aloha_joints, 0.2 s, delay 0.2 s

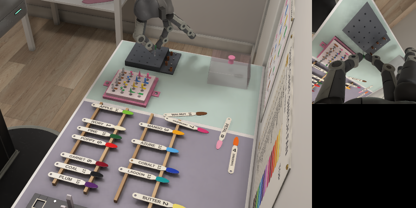R joints -33 32 -16 110 6 42 -49, 558 190 104, 6 6 -100, 72 69 8, 3, tips 0 -15 176, 30 116 164, 0 12 178, -30 117 164. Torso joints 758. Base. Camera 799 -741 739, -18 71 -68, 96 26 3
[-0.577, 0.550, -0.279, 1.917, 0.112, 0.740, -0.853, 0.02, 0.000, -0.015, 0.176, 0.030, 0.116, 0.164, 0.000, 0.012, 0.178, -0.030, 0.117, 0.164, 0.758, 0.000, 0.000, 0.000]

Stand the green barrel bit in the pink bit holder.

[-0.393, 0.503, -0.285, 2.003, 0.136, 0.710, -1.060, 0.00, 0.000, -0.013, 0.175, 0.030, 0.116, 0.164, 0.000, 0.010, 0.177, -0.030, 0.116, 0.164, 0.759, 0.000, 0.000, 0.000]
